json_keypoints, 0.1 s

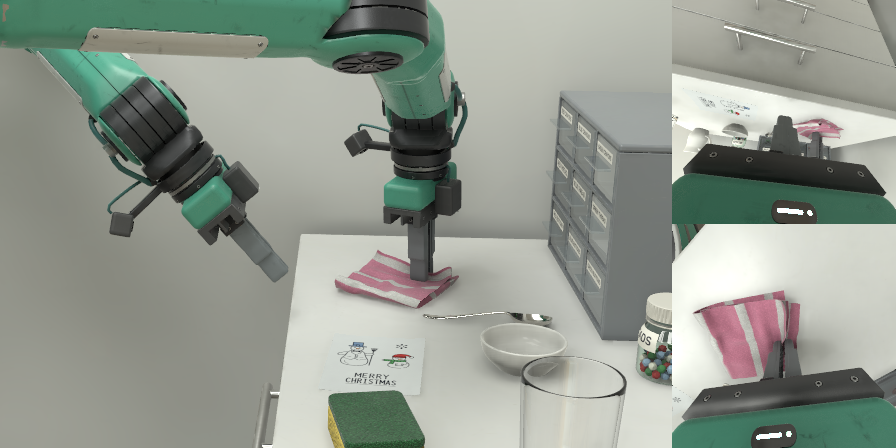R 749 -222 16, 9 1 -100, 95 30 9, 4. L 538 -195 57, 48 -43 -76, 67 74 0, 0. Camera -222 -1051 440, 68 68 -28, 71 -70 2
{"right": {"points": [739.0, -223.6, 135.5, 737.9, -226.0, 14.9, 760.9, -218.6, 17.0]}, "left": {"points": [479.8, -143.4, 148.1, 544.5, -188.0, 56.9, 531.1, -202.8, 56.9]}}

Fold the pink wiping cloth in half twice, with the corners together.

{"right": {"points": [736.7, -225.0, 133.2, 734.8, -227.6, 12.5, 760.0, -219.5, 14.8]}, "left": {"points": [479.9, -143.6, 148.1, 544.7, -187.9, 56.8, 531.0, -203.2, 56.8]}}
